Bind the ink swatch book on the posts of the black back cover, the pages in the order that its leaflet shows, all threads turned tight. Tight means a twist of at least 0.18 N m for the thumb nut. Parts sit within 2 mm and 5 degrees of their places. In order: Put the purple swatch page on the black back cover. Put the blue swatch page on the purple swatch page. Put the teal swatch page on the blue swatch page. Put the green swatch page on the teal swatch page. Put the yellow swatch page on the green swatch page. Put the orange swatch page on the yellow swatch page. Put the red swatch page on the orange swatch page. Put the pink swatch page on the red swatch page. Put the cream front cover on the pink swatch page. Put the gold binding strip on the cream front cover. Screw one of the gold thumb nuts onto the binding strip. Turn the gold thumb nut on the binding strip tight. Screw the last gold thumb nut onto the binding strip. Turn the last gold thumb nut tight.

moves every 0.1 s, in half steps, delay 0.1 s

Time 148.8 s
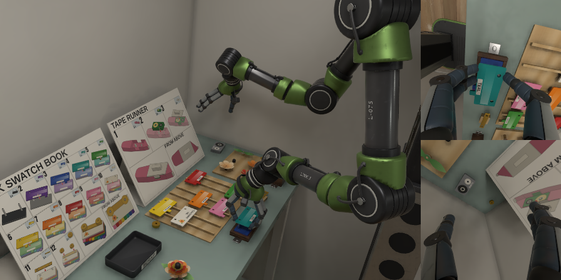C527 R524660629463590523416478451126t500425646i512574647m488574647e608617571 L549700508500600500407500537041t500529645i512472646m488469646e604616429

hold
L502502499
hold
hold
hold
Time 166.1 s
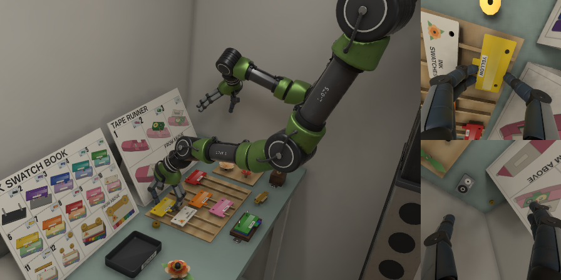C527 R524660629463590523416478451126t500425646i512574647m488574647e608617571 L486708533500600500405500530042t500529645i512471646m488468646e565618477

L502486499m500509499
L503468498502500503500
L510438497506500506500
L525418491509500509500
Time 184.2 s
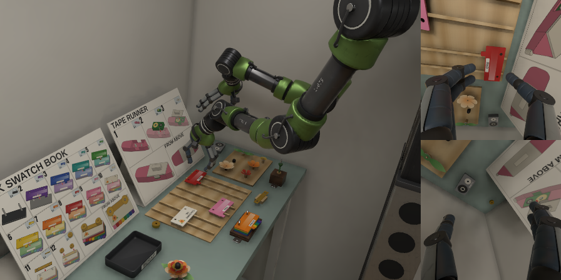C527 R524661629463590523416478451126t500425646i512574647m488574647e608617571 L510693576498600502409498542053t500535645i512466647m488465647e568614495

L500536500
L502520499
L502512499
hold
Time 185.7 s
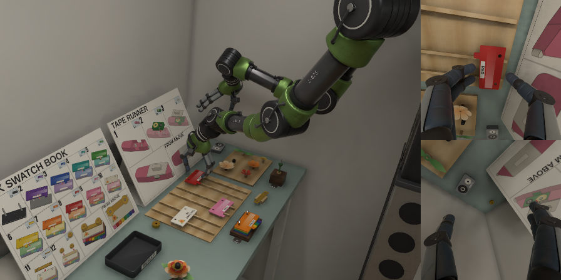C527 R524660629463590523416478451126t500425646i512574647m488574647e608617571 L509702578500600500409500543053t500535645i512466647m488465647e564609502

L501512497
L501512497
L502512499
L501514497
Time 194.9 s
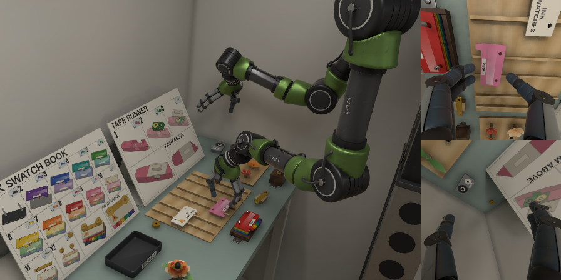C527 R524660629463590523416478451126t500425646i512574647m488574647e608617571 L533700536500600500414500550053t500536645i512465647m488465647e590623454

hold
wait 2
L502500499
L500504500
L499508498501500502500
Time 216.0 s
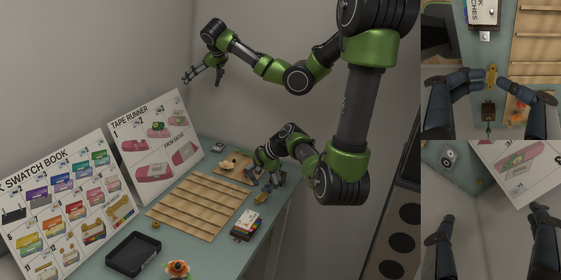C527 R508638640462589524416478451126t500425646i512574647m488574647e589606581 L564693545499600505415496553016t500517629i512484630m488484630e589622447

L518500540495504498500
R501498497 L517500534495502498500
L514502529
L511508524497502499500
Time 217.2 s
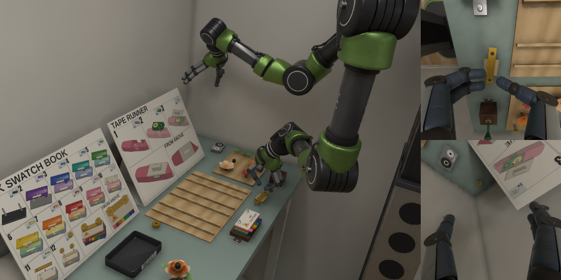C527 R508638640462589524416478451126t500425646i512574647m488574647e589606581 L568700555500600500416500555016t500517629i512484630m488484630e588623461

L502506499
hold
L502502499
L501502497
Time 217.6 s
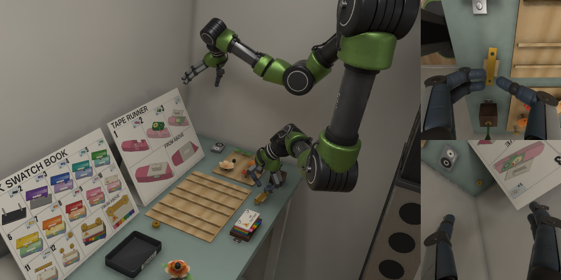C527 R508638640462589524416478451126t500425646i512574647m488574647e589606581 L568701555500600500416500555016t500517629i512484630m488484630e587623462

L501502497
L501502497
hold
hold
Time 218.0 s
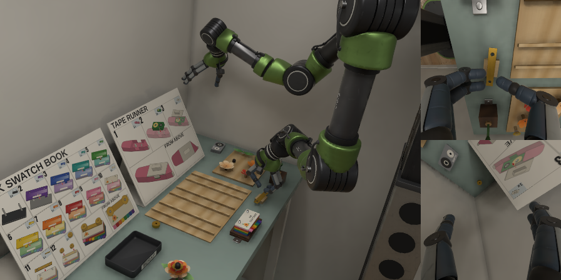C527 R508638640462589524416478451126t500425646i512574647m488574647e589606581 L568701555500600500416500555016t500517629i512484630m488484630e587623462

hold
hold
hold
R503496496
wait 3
L502500499
L502504499
L503508498
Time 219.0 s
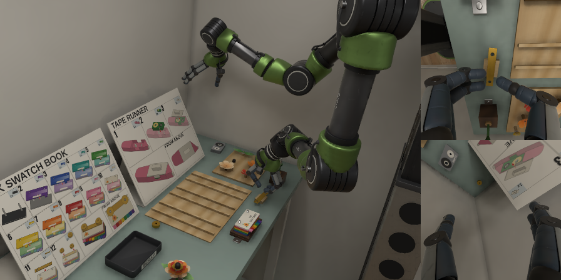C527 R508638640462589524416478451126t500425646i512574647m488574647e589606581 L568701555500600500416500555016t500517629i512484630m488484630e587623462

L503512498
L503512498
L503514498
L503514498498498501500
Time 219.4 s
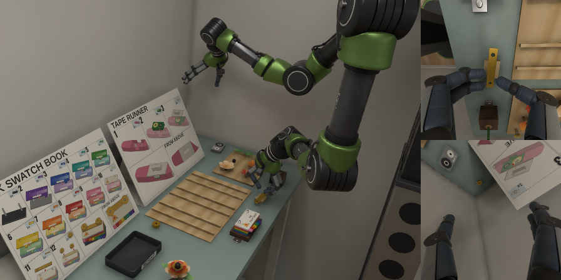C527 R508638640462589524416478451126t500425646i512574647m488574647e589606581 L568703555500600500416500555016t500517629i512484630m488484630e587623462

L503514496
L501514497
L501514497500500500500
L502514499
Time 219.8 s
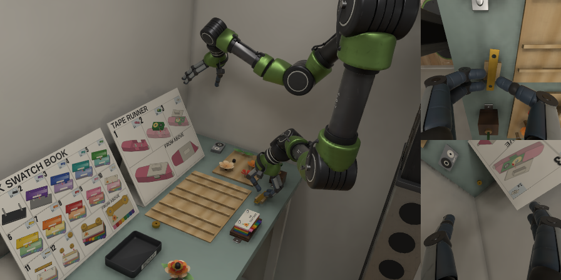C527 R508638640462589524416478451126t500425646i512574647m488574647e589606581 L569706555500600499416500554016t500517629i512484630m488484630e587623463

L502514499
L502514499
L502512499
L501512497
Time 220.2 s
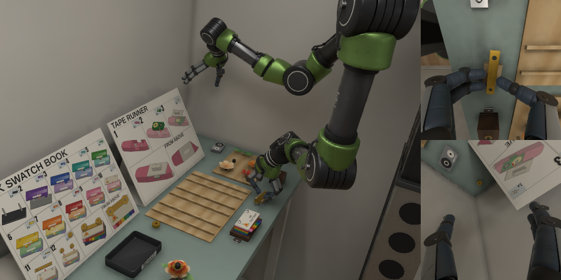C527 R508638640462589524416478451126t500425646i512574647m488574647e589606581 L569708555500600500416500554016t500517629i512484630m488484630e587623464

L501510497
hold
hold
hold
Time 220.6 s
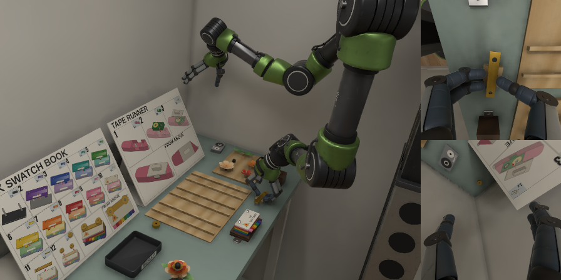C527 R508638640462589524416478451126t500425646i512574647m488574647e589606581 L569710555500600500416500554016t500517629i512484630m488484630e587623465

L502500499t500496500i500504500m500504500
Li500505500m500505500
Lt500496500i500505500m500505500
Lt500496500i500505500m500505500
Lt500496500i500502500m500501500
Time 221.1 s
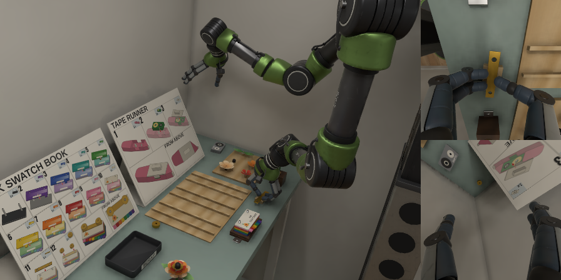C527 R508638640462589524416478451126t500425646i512574647m488574647e589606581 L569710555500600500416500554008t500513629i512488630m488488631e587623465

Lt500496501i500500499
Lt500499499i500502498m500502498
L501502497t500498498i500504498m500505498
hold
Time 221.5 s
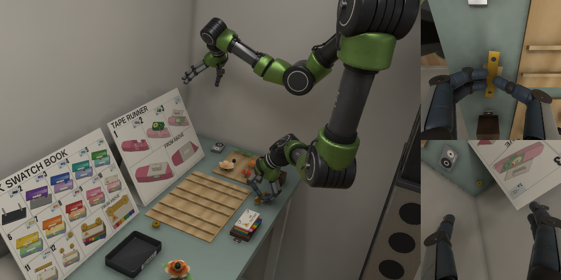C527 R508638640462589524416478451126t500425646i512574647m488574647e589606581 L569710555500600500416500554006t500511630i512488631m488488631e587623465

L501500497t500497498m500504498
hold
hold
L502492499
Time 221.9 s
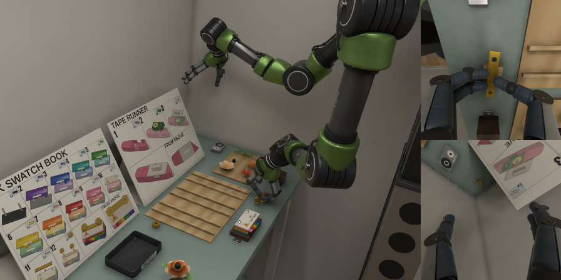C527 R508638640462589524416478451126t500425646i512574647m488574647e589606581 L569710555500600500416500554006t500512629i512489631m488489631e587623465

L501486497
L502476499
L501468497
L501448497
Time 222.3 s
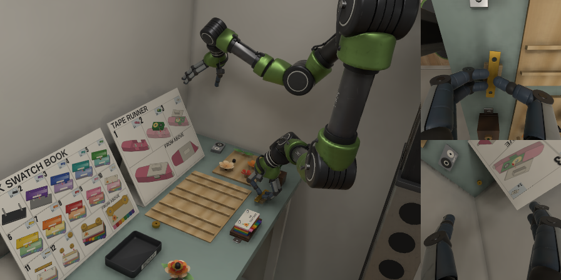C527 R508638640462589524416478451126t500425646i512574647m488574647e589606581 L569708555500600500416500554006t500512629i512489631m488489631e587623464

L499430494503500501500
L489424476505498502500
L479434454508498502500
L463456422509494504500
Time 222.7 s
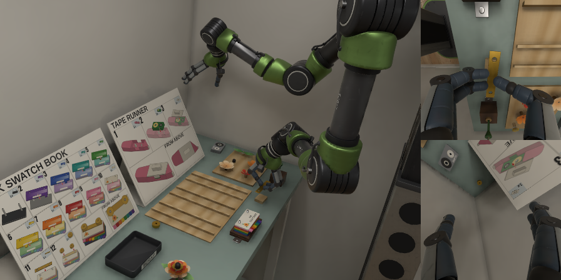C527 R508638640462589524416478451126t500425646i512574647m488574647e589606581 L568697553500600502416499554006t500512629i512489631m488489631e588623460

L452478398509494504500
L442492381506492503500
L440498376504490503500
L442500379497490499500
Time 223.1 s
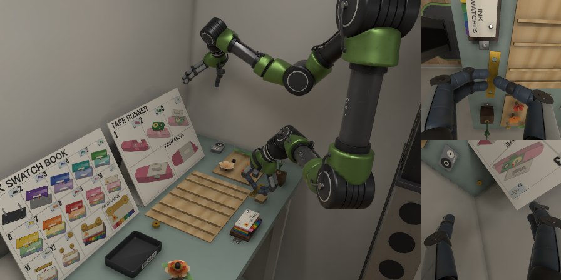C527 R508638640462589524416478451126t500425646i512574647m488574647e589606581 L560693537498600506414495551006t500512629i512489631m488489631e590621443

L445502389492492498500
L454510409489494497500
L466520432489496497500
L481530458
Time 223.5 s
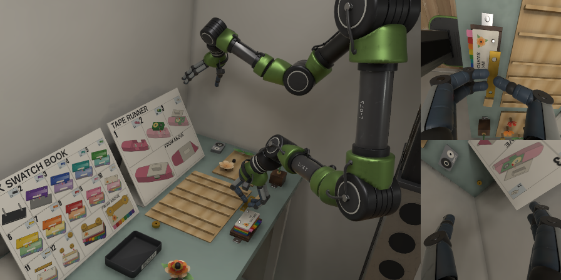C527 R508638639462589524416478451126t500425646i512574647m488574647e589606581 L551694519500600503412499547006t500512629i512489631m488489631e598618432

L491532480
L498524492
hold
hold
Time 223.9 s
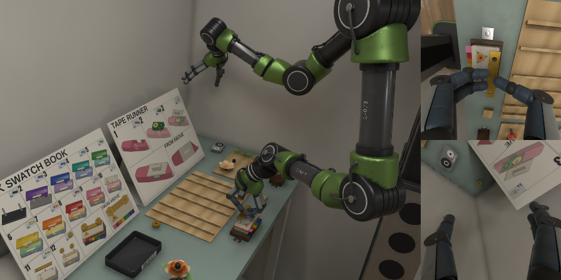C527 R508638640462589524416478451126t500425646i512574647m488574647e589606581 L549699515500600500411500546006t500512629i512489631m488489631e601618432

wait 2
L503500501
L505502502
L505504502499500503500
L504504500
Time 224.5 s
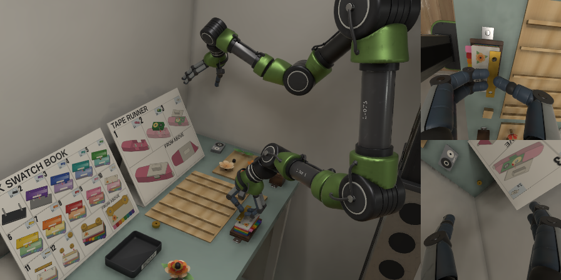C527 R508638640462589524416478451126t500425646i512574647m488574647e589606581 L549699515500600500411500546006t500512629i512489631m488489631e600618432

L502506499
L502506499500500500500
L502508499
L502510499
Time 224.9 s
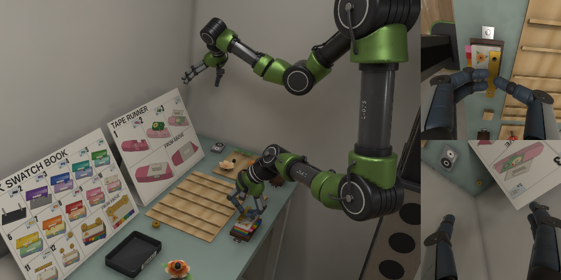C527 R508638640462589524416478451126t500425646i512574647m488574647e589606581 L549700515499600500411499546006t500512629i512489631m488489631e600618432

L502512499
L502512499
L502508499
L502504499
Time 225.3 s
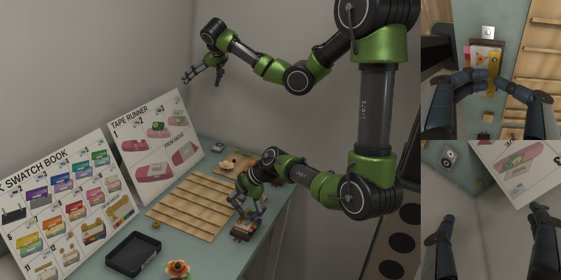C527 R508638640462589524416478451126t500425646i512574647m488574647e589606581 L549702515500600500411500546006t500512629i512489631m488489631e599618433

L502502499
hold
hold
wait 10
Lt500498498i500502499m500502499
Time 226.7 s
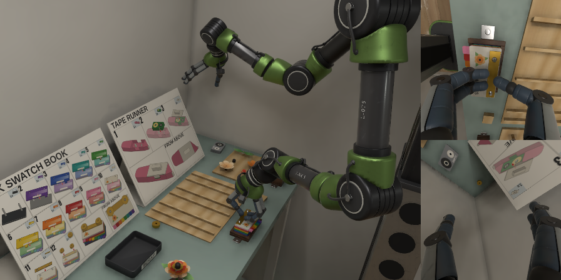C527 R508638640462589524416478451126t500425646i512574647m488574647e589606581 L549703515500600500411500546006t500512629i512489631m488489631e599618433

Lt500499500i500501500m500501500
Lt500501500i500499500m500499500
Lt500503500i500497500m500497500
Lt500505500i500495500m500495500
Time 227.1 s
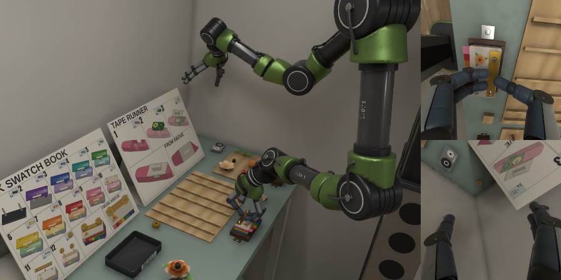C527 R508638640462589524416478451126t500425646i512574647m488574647e589606581 L549703515500600500411500546007t500513629i512489631m488489631e599618433

Lt500505500i500494500m500494500
Lt500504500
hold
hold
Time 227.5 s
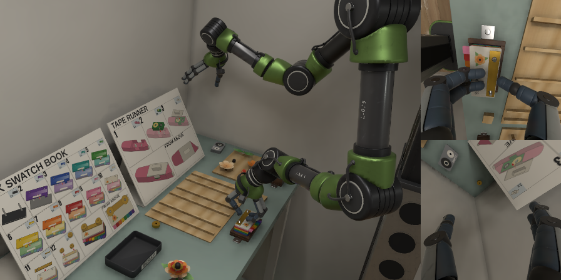C527 R508638640462589524416478451126t500425646i512574647m488574647e589606581 L549703515500600500411500546019t500519629i512483631m488483631e599618433

hold
R502494499502496499500t500507500i500493500m500493500 L502494499
R502484499506488499500t500512500i500488500m500488500 L502480499
R502468499511474496500t500511500i500489500m500489500 L500460500503498501500
R503452498517460490500t500511499i500490499m500490499 L498438501504494503500
R503444501521456488500t500511500i500489500m500489500 L497420502510482506500
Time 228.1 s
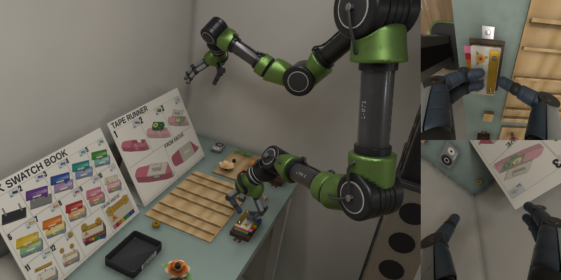C527 R508636640462589524419480445109t500436646i512563647m488563647e590606581 L549700515499600500411499546020t500519629i512482631m488482631e600618432

R503450501516462488500t500511500i500489500m500489500 L491412505519468510500
R503462501512474493500t500512500i500488500m500488500 L484410504530452513500
R502478499507486496500t500511500i500489500m500489500 L473412501536444514500
Rt500511500i500489500m500489500 L466412496538440515500
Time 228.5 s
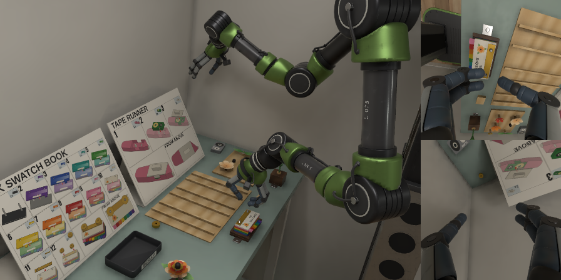C527 R508628640462589524432490427083t500449646i512549647m488549647e591607579 L548687516494599509405492532020t500519629i512482631m488482631e601616428

Rt500511500i500488500m500488500 L457412492536440514500
Rt500512500i500488500m500488500 L456414490532444512500
Rt500512500i500488500m500488500 L459416496524452507500
Rt500512500i500488500m500488500 L469426497516462505500
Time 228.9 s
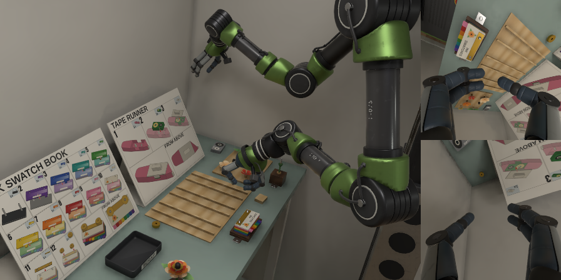C527 R508627640462589524434492425055t500463646i512535647m488535647e591607579 L541672516480595525402481495020t500519629i512482631m488482631e603614423

Rt500513500i500487500m500487500 L478442501510474501500
Rt500513500i500487500m500487500 L488462502505484502500
Rt500512500i500488500m500488500
Rt500508497i500494498m500494498 L500492500
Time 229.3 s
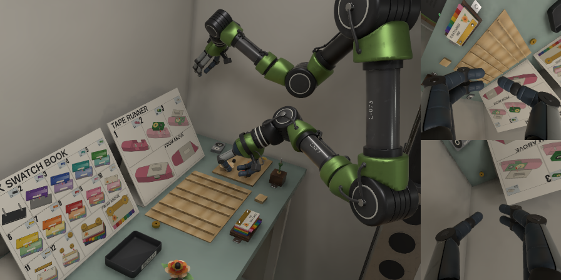C527 R508627640462589524434492425024t500479646i512521647m488521647e591607579 L536661516474592529405481476020t500519629i512482631m488482631e603615425

Rt500503500i500497500m500497500
Rt500506498i500495498m500495498
Rt500515494i500488496m500488496
Rt500501500i500499500m500499500
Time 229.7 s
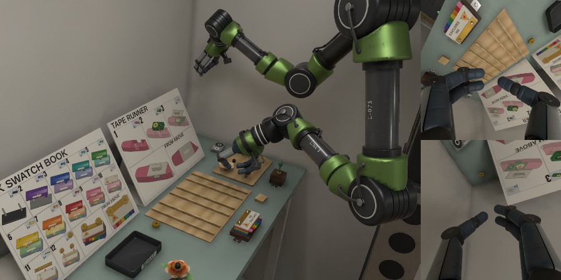C527 R508627640462589524434492425011t500486645i512514646m488514646e591607579 L536660516473592529405480475020t500519629i512482631m488482631e603615425

R502506499t500506497i500495498m500495498e498506501 L502506499e501508502
R502518499t500492504i500505503m500505503e498518501 L502518499e501520502
R502534499i500504502m500504502e498534501 L502534499e501536502
R502548499i500504502m500504502e500546500 L502550499e501548502
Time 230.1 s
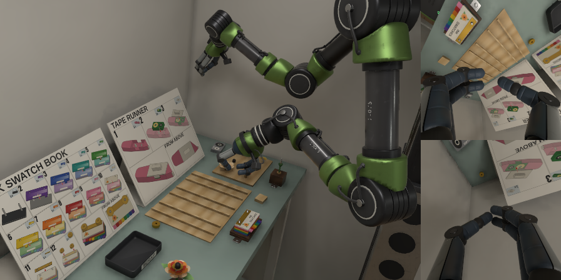C527 R508628640462589524434492425000t500494642i512508645m488508645e591608579 L536662516473592529405480475020t500519629i512482631m488482631e603616425

R502562499e502554499 L502562499e501554502
R503564501e502556499 L502564499e501556502
R503560501e502556499 L502560499e501556502
R503554501e500554500 L502556499e501556502
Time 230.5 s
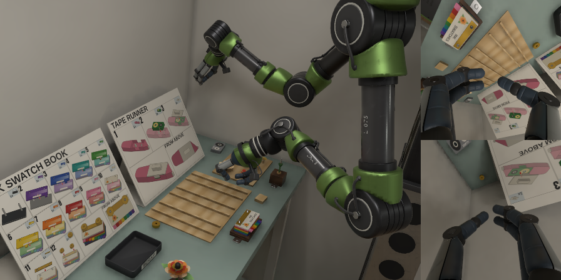C527 R508637640462589524434492425007t500487646i512512646m488512646e591616579 L536671516473592528405480475020t500519629i512482631m488482631e603624425

R503552498e500554500 L502552499e501556502
R503554498e500554500 L502554499e501556502
R503552498e500554500 L502552499e501556502
R502552499e498554501 L502554499e501556502
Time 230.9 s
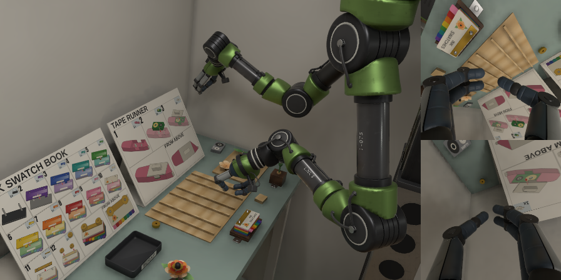C527 R508647640462589524434492425007t500487646i512512647m488512646e591626579 L536680516473592529405480475020t500519629i512482631m488482631e603633425

R502552499e498554501 L502552499e501556502
R502554499e498554501 L502554499e501556502
R502548499e498552501 L502548499e501556502
R502538499e495548503 L503538501e499552503
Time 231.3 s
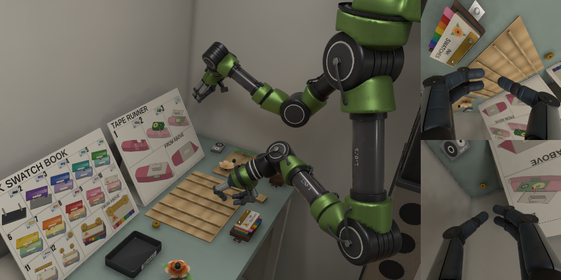C527 R508656640462589524434492425007t500487646i512512647m488512646e591635579 L536690516473592529405480475020t500519629i512482631m488482631e603643425

hold
L503508501
hold
hold
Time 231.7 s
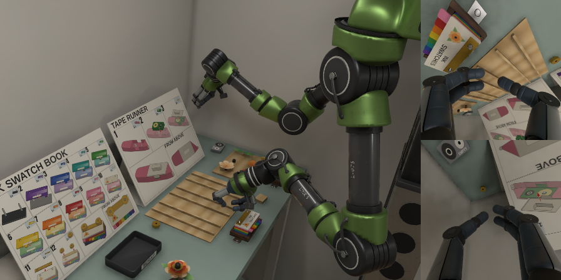C527 R508661640462589524434492425007t500487646i512512647m488512646e591641579 L536694516473592529405480475020t500519629i512482631m488482631e602649425

hold
hold
R502486499
R502468499500498500500
R500436504505492497500
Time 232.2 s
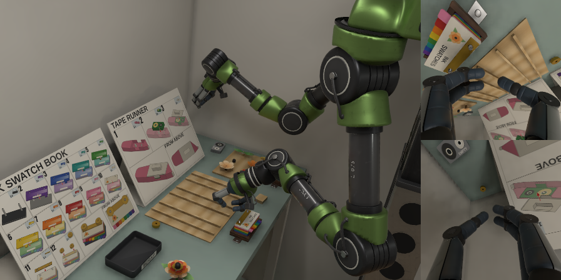C527 R508660640462589524434492425007t500487646i512512647m488512646e591641579 L536694516473592529405480475020t500519629i512482631m488482631e603649425

R501412511509484492500
R499398523519468485500
R498400533527450478500
R496414541534428472500
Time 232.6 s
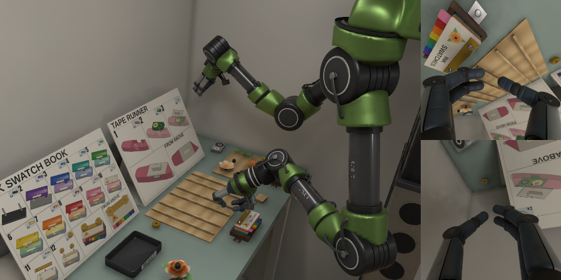C527 R508646642463589526443500418007t500487646i512512647m488512647e587638581 L536694516473592529405480475020t500519629i512482631m488482631e602649425

R493432545540414469500
R489448545540402466500
R482458542540398464500
R469464535532402466500
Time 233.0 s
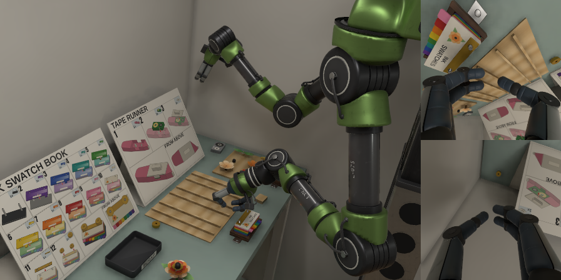C527 R506635650467590527491526404007t500487646i512512647m488512647e586637584 L536695516473592529405480475020t500519629i512482631m488482631e602649425

R458474523525412470500
R459500514514432476500
R467530507506450483500
R480568502499472489500
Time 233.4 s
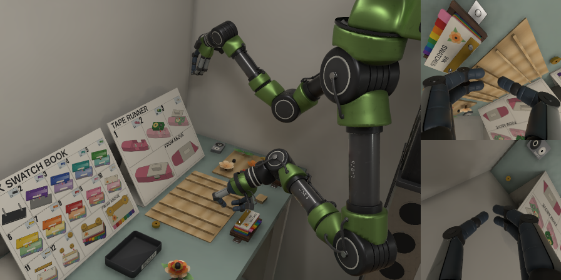C527 R500631654470592525537536414007t500487646i512512647m488512647e585634588 L536694516473592529405480475020t500519629i512482631m488482631e603649425

R493590499497486495500
R499606498495496498500
R502612499
R502612499495500498500
